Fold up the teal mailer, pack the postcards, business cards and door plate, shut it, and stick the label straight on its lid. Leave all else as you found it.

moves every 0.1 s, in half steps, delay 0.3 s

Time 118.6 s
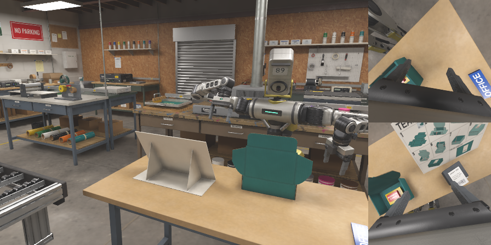C513 R550579597475593472424500565103e525548671 L674618519502598521526520406090e737570539

L488536394490464493500e450496458
L483538395489464495500e447496455
L480540398487464494500e442500456
L480540398487466494500e435504458
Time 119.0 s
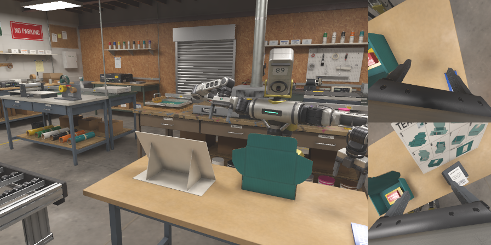C513 R550579597475593472424499565103e525548671 L675624497500598518555515418090e730570532

L476538397487468496500e428506462
L476538397486468498500
L477538403486470498500
L476536407487472500500
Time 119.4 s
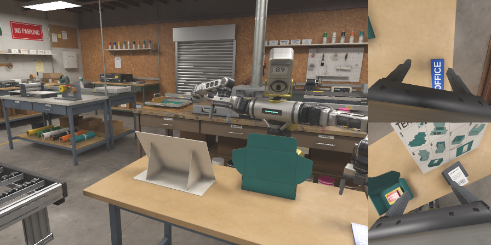C513 R550579597475593472424499565103e525548671 L671632474501599511575507434090e717570523

L481526430489480501500
L493514467
L498504491496498499500
hold
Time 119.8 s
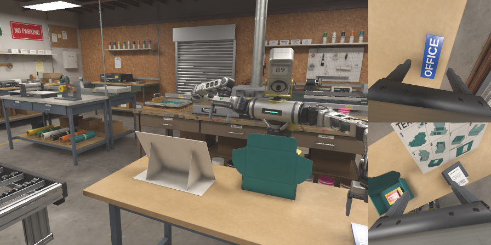C513 R550579597475593472424499565103e525548671 L666640453499600503588502453090e698574515

hold
L506536514
L510568528
L511574526
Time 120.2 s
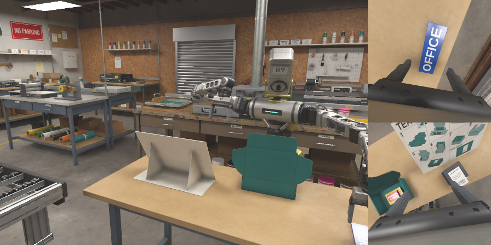C513 R550579597475593472424499565103e525548671 L665641449499600500590501456090e693575515

L506560516500502500500
L503536509
hold
hold
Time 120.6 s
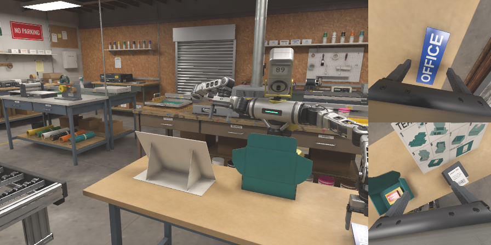C513 R550579597475593472424499565103e525548671 L666653453500600500590500456090e697579516

hold
hold
L500500500500500500460
L500500500500500500460
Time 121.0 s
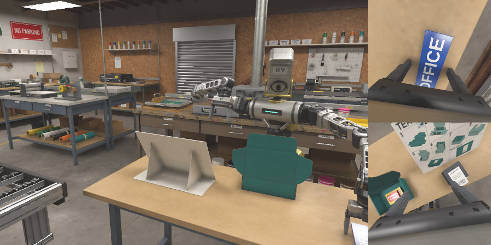C513 R550579597475593472424499565103e525548671 L667657455500600500590500456090e698581516

L500500500500500500460
L500500500500500500460
L500500500500500500490
L500500500500500500490
L500500500500500500490
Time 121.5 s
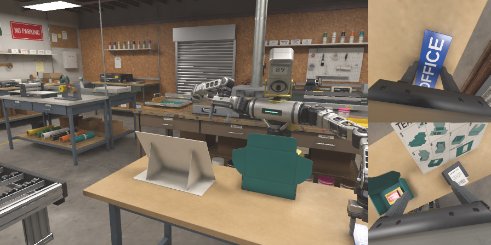C513 R550579597475593472424499565103e525548671 L667657455500600500590500456054e698581516

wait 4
L504474507502504499500
L511448520504512499500
L520438539510522501500
L527442558514530502500
L530446576518538503500
L531448586520542504500
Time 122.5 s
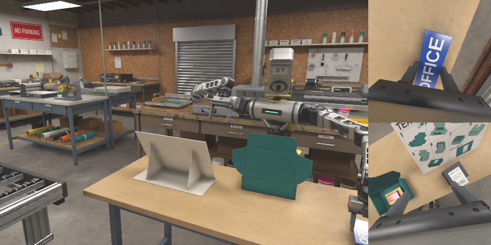C513 R550579597475593472424499565103e525548671 L668652457500600502588501452054e702578517

L526450593517542505500
L521450596515540506500
L517452597512538508500
L511454597512538508500
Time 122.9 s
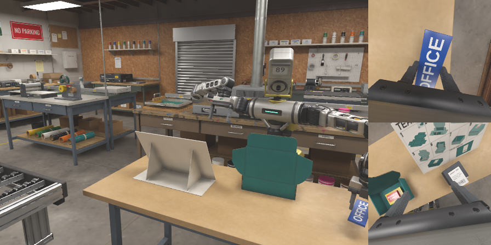C513 R550579597475593472424499565103e525548671 L674640472500599513571509431054e716573522

L504456597510536507500
L497458599508534507500
L489460599507534506500
L481466599505534506500
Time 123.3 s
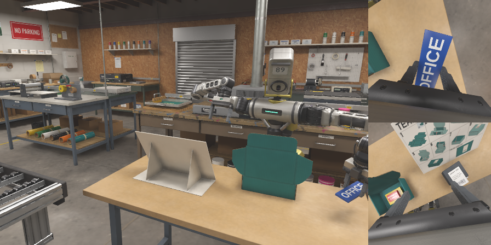C513 R550579597475593472424499565103e525548671 L678629493500598522547519414054e730570532

L471472596503534505500
L461476595501534504500
L450482590497532503500
L443490585496530501500
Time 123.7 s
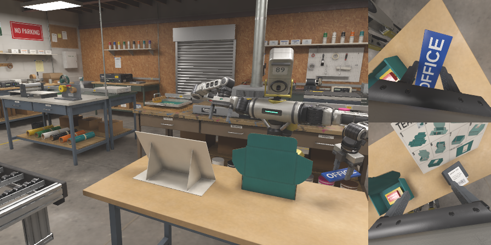C513 R550579597475593472424499565103e525548671 L676621515502597525522523405054e737570539

L433498576494530500500
Re501500498 L425506569492528500500e421488435
L417514561491526502500
L412520551489524503500
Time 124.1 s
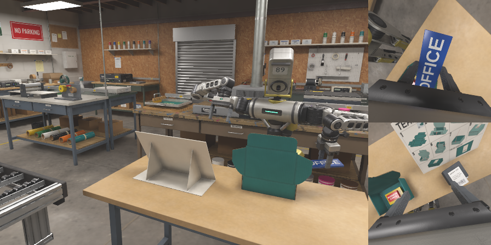C513 R550579597475593472424499565103e525548671 L666617535506598521498521402054e733569535

L409526546490522505500
L405530538491520508500
L401534531491518508500e376504469
L401538525491516510500e384508482
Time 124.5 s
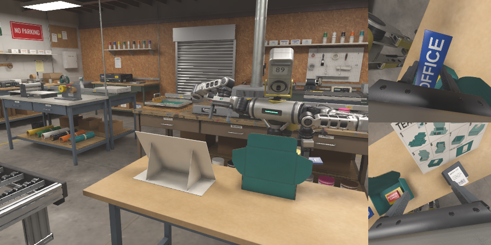C513 R550579597475593472424499565103e525548671 L649620548510599511478513403054e712567520

L400542520492514512500e393516493
L408540516495512511500
L441524509498508508500
L478508504
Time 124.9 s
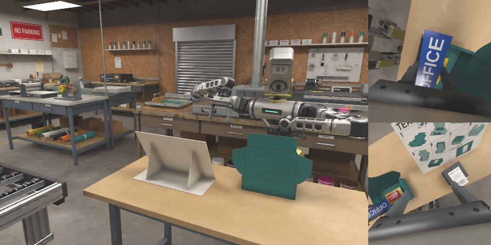C513 R550579597475593472424499565103e525548671 L628627555505600503464505407054e685568513

hold
hold
L493534488
L490566478
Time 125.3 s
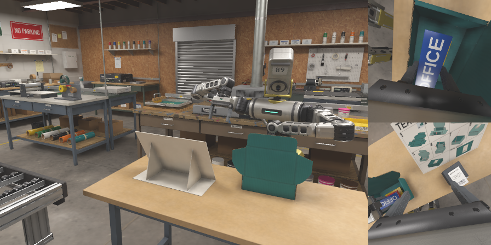C513 R550579597475593472424499565103e525548671 L615633557500600500458500409054e672571514

L491570481
L493556488
L497532495
hold
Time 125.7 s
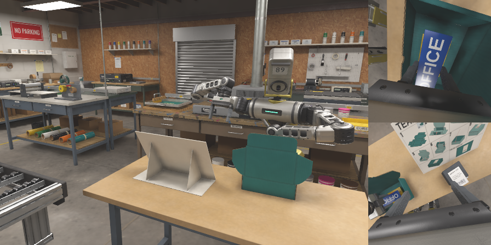C513 R550579597475593472424499565103e525548671 L614640555500600500459501409054e672575514

hold
L501500498500500500536
hold
L500500500
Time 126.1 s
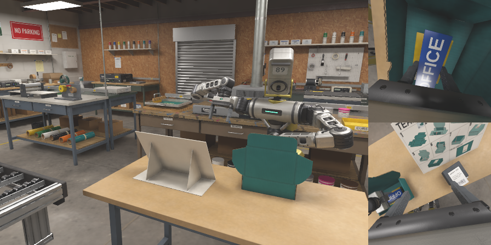C513 R550579597475593472424499565103e525548671 L613648553500600500458500409054e672579514

hold
hold
hold
L499494502
L504466507
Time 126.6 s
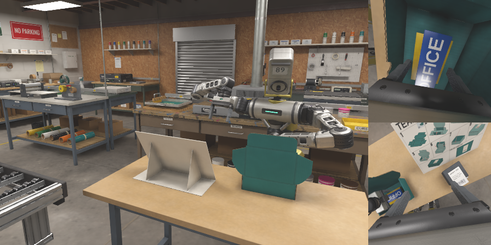C513 R550579597475593472424499565103e525548671 L613648553500600500458500409090e672579514

L508434515
L512424524
L514432529e494460498
L510460522
hold
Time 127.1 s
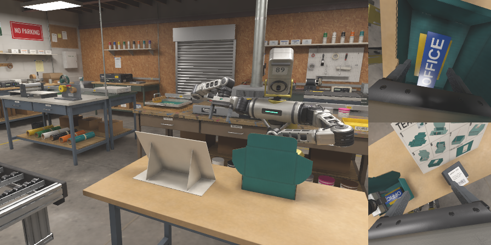C513 R550579597475593472424499565103e525548671 L614640555500600500458500409090e673576514

hold
hold
B499500501
B491500509
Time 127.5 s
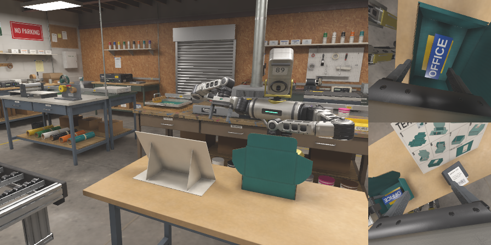C513 R550579597475593472424500565103e525548671 L616631559500600500458500409090e672570514

B477500524
L504498501 B463499539
R506496502 B452498551
B446497556
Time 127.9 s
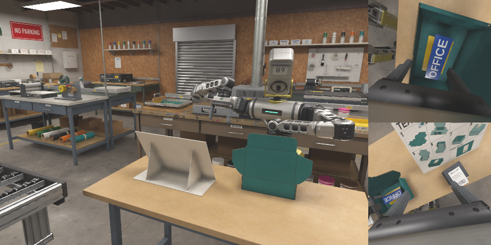C513 R551579597476593472423500564103e526548670 L617631559500600500459501409090e674570515

B446497556
L500500500 B452498550
B463498539
B478499524
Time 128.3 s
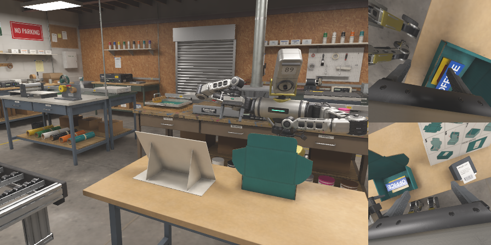C513 R569579599480593469415499552103e534548668 L640631572500600500473500404090e702570536

B493500509
R496504499 L496502499
hold
hold
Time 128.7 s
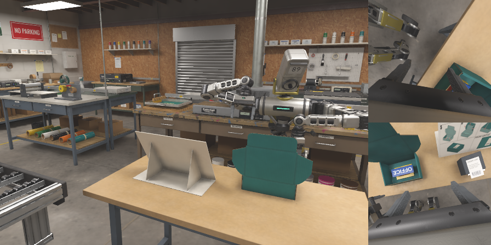C513 R584579604484593466409499542103e540548668 L658631586500600500485500401090e724570558

hold
hold
hold
hold
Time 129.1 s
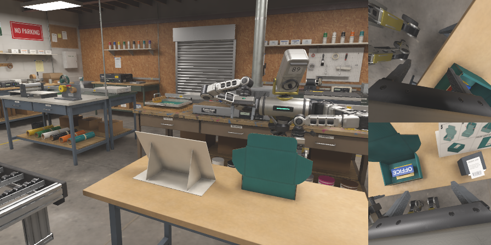C513 R584579604484593466409499542103e540548668 L657631585500600500485500401090e724570557

R503520497505524506460 L494484463502504507460
R507538496507550511460 L489466426503508511460
R512542495509558513460e525472430 L493460410504508514460
R509540498509558511482e534456441 L499460414504508514500
R506534502510560507500e539448453 L502460415502508513500
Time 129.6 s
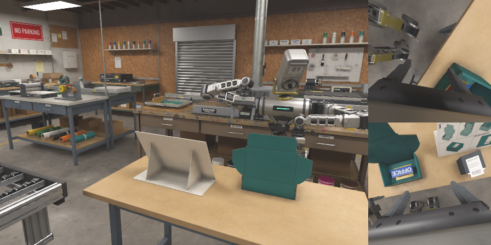C513 R584581604480593469412498548089e541547665 L657630582498600501484501401085e726570558

R505528504509560505500e537458459 L507458414503508511500
R505526506510560503500e536464465 L511458416505508512500
R504522507510560501500e531476467 L511458416502508513500
R504518507511560499500e521492471 L511458416502508513500
